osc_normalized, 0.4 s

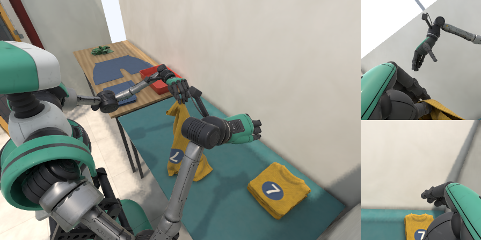R 500 -346 1305, 39 39 -83, 90 -36 25, 96, tips 15 -12 123, 21 106 124, 4 106 125, -13 107 122, -28 104 102. L 507 -37 1224, -10 -79 -61, 7 60 -80, 0, tips 16 -39 125, 22 -53 126, 4 -49 127, -12 -47 122, -27 -49 109. Base. Camera 146 -614 1717, 40 64 -66, 84 -54 -2

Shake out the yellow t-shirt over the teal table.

[-0.057, 0.069, -0.154, 0.338, -0.074, 0.180, -1.00, 0.000, 0.000, 0.000, 0.000, 0.000, 0.000, 0.000, 0.000, 0.000, 0.000, 0.000, 0.000, 0.000, 0.000, 0.000, 0.011, 0.054, 0.256, -0.048, 0.010, 0.048, 1.00, 0.000, 0.000, 0.000, 0.000, 0.000, 0.000, 0.000, 0.000, 0.000, 0.000, 0.000, 0.000, 0.000, 0.000, 0.000, 0.000, 0.000, 0.000]
